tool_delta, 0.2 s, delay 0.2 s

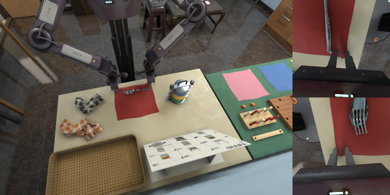R -211 831 555, 0 100 0, 24 0 -97, 20. L 28 831 609, 0 100 0, -24 0 97, 21. Base. Camera 844, 1 86 51, 100 -1 0

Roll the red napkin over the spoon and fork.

R500500503500500500495 L499500503500500500494 B500500500
